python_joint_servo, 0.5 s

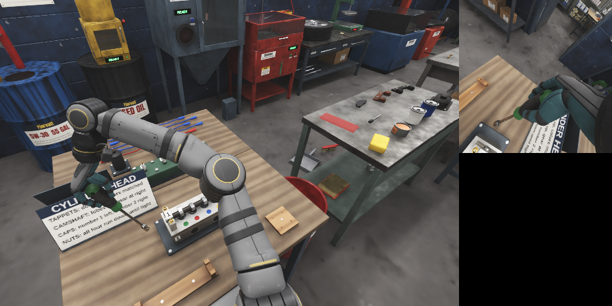R joints 21 68 100 63 -55 97 -33, 479 188 298, -17 -28 -95, 4 96 -29, 23, tips 13 21 104, 20 55 105, 5 58 105. Torso joints 592. Base. Camera 11 113 753, 64 -41 -65, -54 -84 0
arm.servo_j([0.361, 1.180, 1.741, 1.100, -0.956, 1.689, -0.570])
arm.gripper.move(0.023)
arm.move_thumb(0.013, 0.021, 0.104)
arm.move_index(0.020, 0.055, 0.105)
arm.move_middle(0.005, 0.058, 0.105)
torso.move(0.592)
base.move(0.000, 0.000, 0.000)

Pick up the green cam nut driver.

arm.servo_j([0.486, 1.131, 1.746, 1.185, -1.074, 1.646, -0.660])
arm.gripper.move(0.009)
arm.move_thumb(0.016, 0.049, 0.094)
arm.move_index(0.018, 0.043, 0.101)
arm.move_middle(0.005, 0.043, 0.100)
